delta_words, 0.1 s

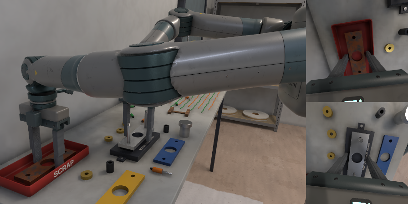R -33 354 755, 0 100 0, 93 0 -37, 72. L -276 376 596, 0 100 0, 93 0 -37, 68. Base. Camera 1194, 2 29 96, 100 -6 0

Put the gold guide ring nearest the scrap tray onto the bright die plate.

R left 1 up 7 away 1 tipaway 0 L left 1 up 5 tipaway 0 B500500500
